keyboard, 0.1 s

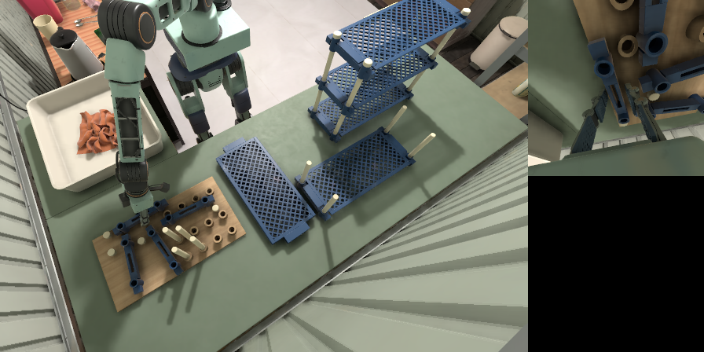R -425 917 255, -28 94 -20, 57 0 -82, 41. Base. Camera 1738, 1 91 41, 100 -1 0

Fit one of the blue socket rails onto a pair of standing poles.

-
